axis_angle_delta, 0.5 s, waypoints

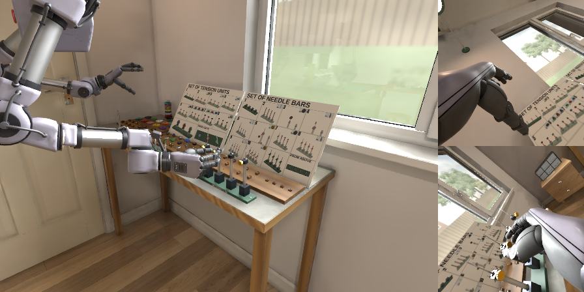R 354 -327 128, 97 22 -1, 22 -97 -8, 20, tips 15 30 125, 22 65 126, 5 64 125, -11 40 66, -27 38 59. L 288 257 299, 92 -14 -37, -34 20 -92, 96, tips 15 12 123, 26 -105 124, 5 -106 125, -16 -106 122, -40 -102 103. Base. Camera -29 -967 434, 50 79 -35, 85 -53 1

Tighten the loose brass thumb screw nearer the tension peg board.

right position: 0.0 0.3 0.1; rotation: -0.97 -0.24 -0.01 45.4; gripper: 2.0; thumb: 0.0 0.1 0.0; index: 0.0 -0.1 0.0; middle: 0.0 0.0 0.0; ring: 0.0 0.0 -0.1; little: 0.0 0.0 0.0
left position: 0.0 0.0 0.0; rotation: -0.25 0.91 -0.34 0.1; thumb: 0.0 0.0 0.0; index: 0.0 0.0 0.0; middle: 0.0 0.0 0.0
